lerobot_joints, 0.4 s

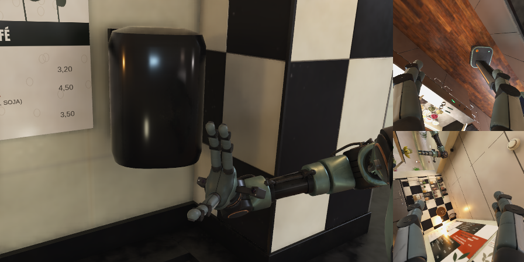R joints -21 67 115 14 70 59, 383 -249 1365, 15 80 58, -14 -56 81, 126, tips 0 -75 146, 12 74 147, -12 74 147. L joints 29 112 103 -62 113 -77, 323 497 1450, 0 0 -100, 0 -100 0, 126, tips 0 75 145, 12 -74 147, -12 -74 147. Torso joints 879. Camera 301 339 1606, 16 -95 -28, -98 -18 4
{"right_j1.pos": -21.4, "right_j2.pos": 66.8, "right_j3.pos": 114.7, "right_j4.pos": 14.4, "right_j5.pos": 69.9, "right_j6.pos": 58.8, "right_grip.pos": 100, "right_thumb_x.pos": 0.0, "right_thumb_y.pos": -75.0, "right_thumb_z.pos": 145.6, "right_index_x.pos": 11.5, "right_index_y.pos": 73.7, "right_index_z.pos": 146.7, "right_middle_x.pos": -11.5, "right_middle_y.pos": 73.7, "right_middle_z.pos": 146.7, "left_j1.pos": 28.7, "left_j2.pos": 111.9, "left_j3.pos": 102.8, "left_j4.pos": -62.3, "left_j5.pos": 113.3, "left_j6.pos": -77.1, "left_grip.pos": 100, "left_thumb_x.pos": 0.0, "left_thumb_y.pos": 75.1, "left_thumb_z.pos": 145.4, "left_index_x.pos": 11.5, "left_index_y.pos": -74.1, "left_index_z.pos": 146.5, "left_middle_x.pos": -11.5, "left_middle_y.pos": -74.1, "left_middle_z.pos": 146.5, "t1.pos": 879.0}

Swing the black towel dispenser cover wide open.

{"right_j1.pos": -30.8, "right_j2.pos": 60.3, "right_j3.pos": 106.5, "right_j4.pos": 35.1, "right_j5.pos": 84.3, "right_j6.pos": 52.8, "right_grip.pos": 100, "right_thumb_x.pos": 0.0, "right_thumb_y.pos": -74.9, "right_thumb_z.pos": 145.6, "right_index_x.pos": 11.5, "right_index_y.pos": 73.6, "right_index_z.pos": 146.8, "right_middle_x.pos": -11.5, "right_middle_y.pos": 73.6, "right_middle_z.pos": 146.8, "left_j1.pos": 28.5, "left_j2.pos": 112.0, "left_j3.pos": 102.7, "left_j4.pos": -62.3, "left_j5.pos": 113.2, "left_j6.pos": -77.1, "left_grip.pos": 100, "left_thumb_x.pos": 0.0, "left_thumb_y.pos": 75.1, "left_thumb_z.pos": 145.4, "left_index_x.pos": 11.5, "left_index_y.pos": -74.1, "left_index_z.pos": 146.5, "left_middle_x.pos": -11.5, "left_middle_y.pos": -74.1, "left_middle_z.pos": 146.5, "t1.pos": 879.0}
